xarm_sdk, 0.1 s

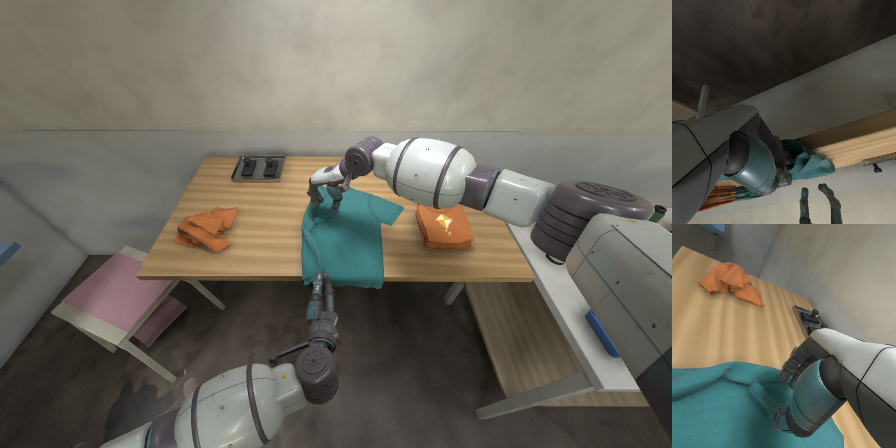R 818 35 72, 2 1 -100, 56 83 2, 40, tips 21 27 153, 30 88 154, 6 88 154. L 566 47 20, 95 8 30, -31 25 92, 0, tips 18 -49 154, 31 -59 154, 6 -63 156. Base. Head 0 48. Camera 190 0 671, 67 0 -74, 0 -100 0
right.set_servo_cartesian([818.1, 34.9, 72.5, 178.8, 0.4, 145.9])
right.set_gripper_position(286)
right.move_thumb(21.3, 27.4, 153.0)
right.move_index(29.8, 87.7, 154.5)
right.move_middle(6.0, 88.1, 154.4)
left.set_servo_cartesian([565.7, 46.8, 20.1, 72.1, 15.1, 89.8])
left.set_gripper_position(0)
left.move_thumb(18.4, -48.5, 153.6)
left.move_index(31.2, -59.5, 154.0)
left.move_middle(5.6, -63.5, 155.5)
base.move(0.0, 0.0, 0.0)
head.move(0.0, 48.0)

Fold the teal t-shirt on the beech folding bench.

right.set_servo_cartesian([814.3, 45.2, 61.5, 177.7, 0.2, 137.9])
right.set_gripper_position(287)
right.move_thumb(21.4, 27.2, 153.0)
right.move_index(29.8, 87.0, 154.5)
right.move_middle(6.0, 88.0, 154.4)
left.set_servo_cartesian([565.5, 46.5, 19.9, 72.1, 15.1, 89.7])
left.move_thumb(25.2, -79.3, 141.2)
left.move_index(28.2, -41.6, 145.7)
left.move_middle(6.8, -51.5, 149.3)
base.move(0.1, 0.0, 0.0)
